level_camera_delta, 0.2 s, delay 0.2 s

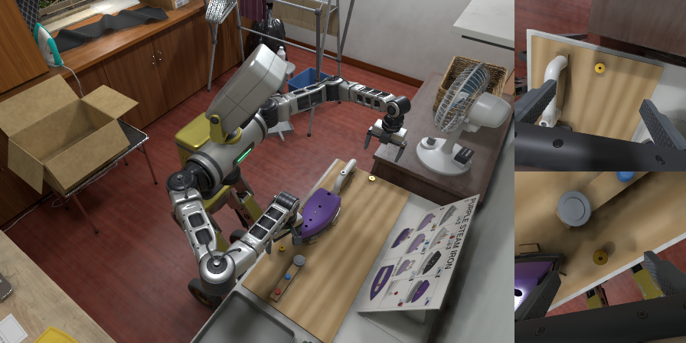R 83 1000 601, 0 100 0, -83 0 -56, 110. L 466 895 922, 0 100 0, 81 0 -58, 110. Base. Camera 1065, 0 74 68, 100 0 0

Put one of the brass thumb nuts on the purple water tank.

R500512500500500500500 L500500500 B500500500
